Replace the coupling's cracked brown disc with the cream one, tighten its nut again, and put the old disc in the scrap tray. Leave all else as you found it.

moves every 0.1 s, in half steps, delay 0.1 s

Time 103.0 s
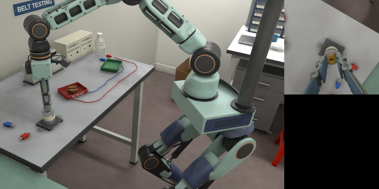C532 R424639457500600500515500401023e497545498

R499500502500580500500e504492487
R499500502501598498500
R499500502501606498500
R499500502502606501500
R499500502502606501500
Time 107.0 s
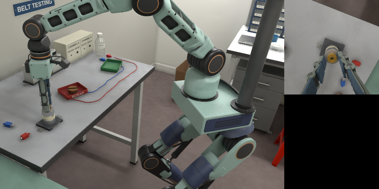C532 R424639457500600500521500402033e507540455

R501502498500426500500
R500500500502406501500
R499500502502398501500
R500500500500396500500
R500500500500396500500
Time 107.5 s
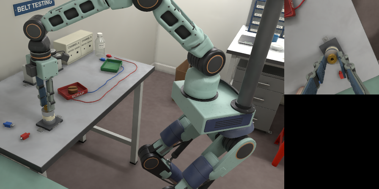C532 R424640457500600500592500461033e506538461

R500500500500398500500
R500500500500396500500
R497500501500396500500
R500500500500396500500
R500500500500396500500
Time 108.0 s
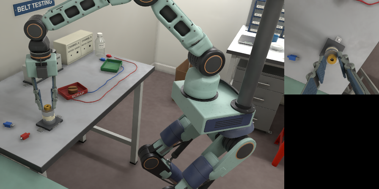C532 R424640457500600500583500556033e505537468

R500500500500396500500
R498500499500398500500e491502533
R499502497500398500500
R500502500500396500500
R501500498500396500500
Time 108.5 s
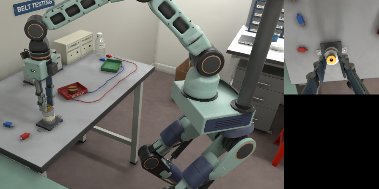C532 R424640457500600500499500600033e503537475

R500500500500394500500
R500500500500396500500
R500500500500396500500
R503500499500398500500
R502500501500398500500
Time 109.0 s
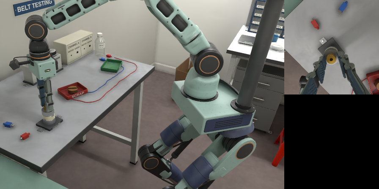C532 R424640457500600500422500563033e501538482

R500500500500396500500
R500500500500396500500
R500502500500394500500
R502500501500396500500
R500500500499398502500
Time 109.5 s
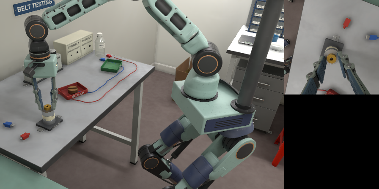C532 R424640457500600500405500469033e500540488

R500500500499396502500
R502502501500396500500
R502500501500396500500
R500500500498396499500
R500500500500400500500
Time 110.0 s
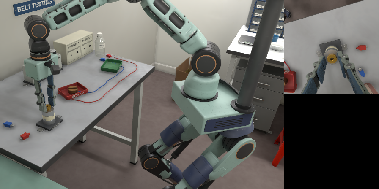C532 R424639457500600500474500403033e498543495

R500502500500412500500e491516527
R500500500500428500486
R499500502500458500500
R500500500500486500500
R499500502500498500500
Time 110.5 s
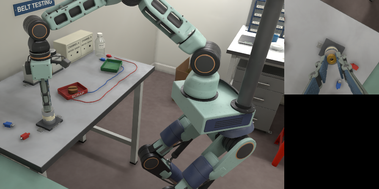C532 R424640457500600501527501404023e496546499

hold
R499500502500500500494
hold
R499500502500506500500
R499500502500528500500
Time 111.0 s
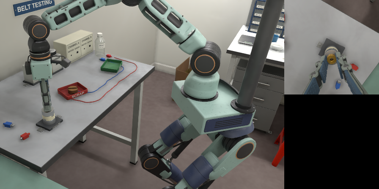C532 R424640457500600500526500404023e496546499

R499500502500552500500
R499500502500578500500
R499500502500598500500
R499500502500604500500
R499500502501606498500
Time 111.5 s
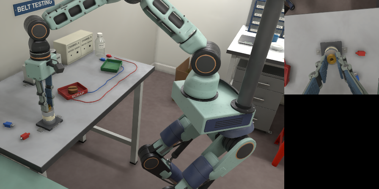C532 R424640457500600500446500416023e498542494

R499500502501608498500
R499500502503606499500
R499500502503606499500
R499500502503606499500
R499500502503606499500
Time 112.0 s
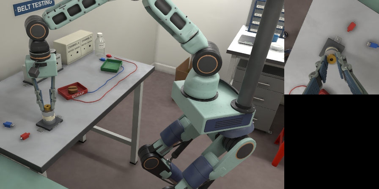C532 R424640457500600499400500490023e500539487

R499500502503604499500
R499500502501606498500
R499500504500608500500
R499500504500604500500e505496480
R499500502501604498500
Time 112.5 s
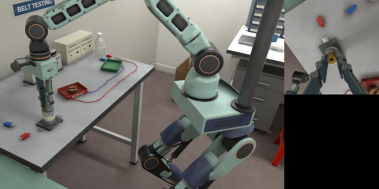C532 R424640457500600499437500578023e502538480

R499500502501606498500
R499500502501606498500
R499500502500606500500
R499500502502604501500
R499498502502604501500
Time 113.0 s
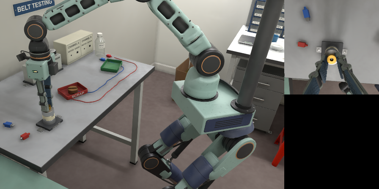C532 R424640457500600500541500591023e503537473

R499498502500602500500
R499498502500604500500
R499498502500606500500
R499498502502602501500
R499498502502600501500
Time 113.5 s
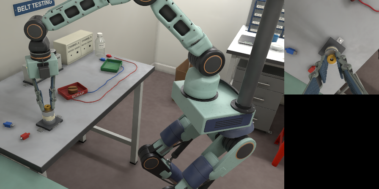C532 R424640457500600499596500526023e505537466

R499498502500576500500
R499498502500548500500
R499498502500536500500
R499498502500534500500
R499498502502534501500
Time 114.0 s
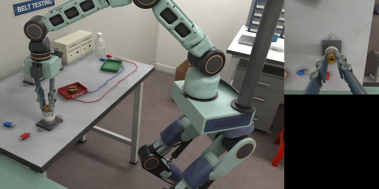C532 R424640457500600499597500475023e506538462

R499498502503540499500e499502496
R499498502500564500500
R499498502500588500500
R499498502500600500500
R499498502500602500500
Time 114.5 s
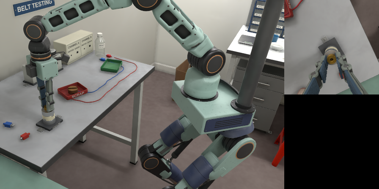C532 R424640457500600500560500420023e506539458

R499498502500588500500
R497498501500566500500
R497498501500536500500
hold
hold
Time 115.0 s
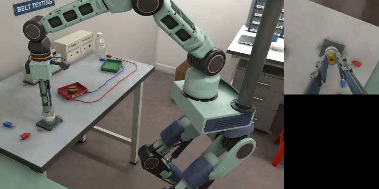C532 R425640456500600500513500401023e507540454

R500500500500500500500
hold
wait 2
R499498502500498500510
R497498501500494500509
R499498502502476501500
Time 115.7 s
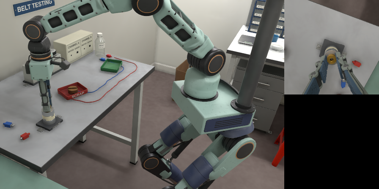C532 R424640457500600500515500401032e507540455

R500500500500452500500
R500500500500428500500
R499500502500408500500
R501500498500396500500
R500500500500394500500
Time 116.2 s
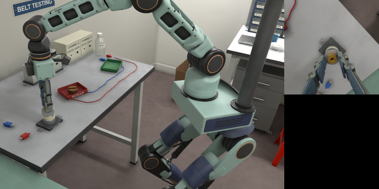C532 R424640457500600500569500428032e506538460

R500502500500394500500
R500500500500396500500
R500500500500396500500
R500500500500396500500
R499500502500396500500
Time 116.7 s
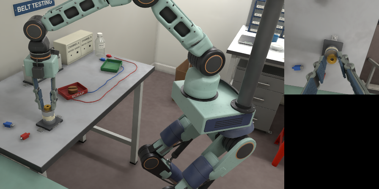C532 R424640457500600500598500519032e505537467

R497500501500398500500
R498500499500396500500
R501502498500396500500
R500500500500396500500
R500500500500396500500
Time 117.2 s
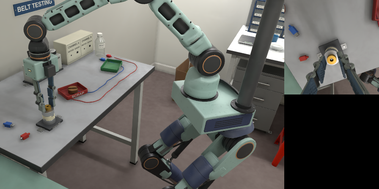C532 R424640457500600500538500593032e503537473

R500500500500396500500
R500500500500396500500
R500500500500398500500
R501500498500396500500
R503500499500396500500
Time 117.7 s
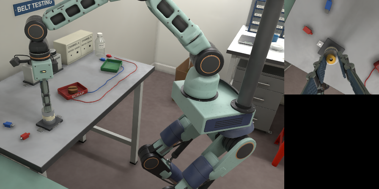C532 R424640457500600500436500577032e502538480

R502500501500396500500
R500502500500398500500
R500502500500396500500
R500500500500396500500e491510533
R502500501498396499500
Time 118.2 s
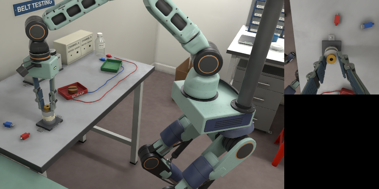C532 R424640457500600501401500488032e500540487

R500500500498396499500
R500500500500398500500
R500500500499394502500
R500500500499396502500
R502502501500396500500
